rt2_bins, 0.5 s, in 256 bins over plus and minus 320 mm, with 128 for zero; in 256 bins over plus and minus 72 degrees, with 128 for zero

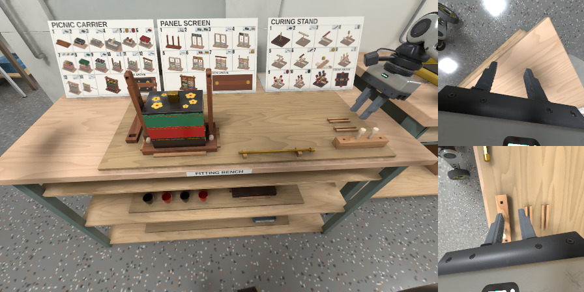R 487 -500 130, 1 22 -98, 100 2 2, 28. L 518 490 133, 0 0 -100, 87 50 0, 52. Base. Head -10 46. Camera 119 -14 446, 68 -12 -72, -17 -98 0

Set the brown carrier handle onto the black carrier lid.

0 128 126 128 128 129 127 190 128 128 128 128 128 128 135 129 128 128 128 128
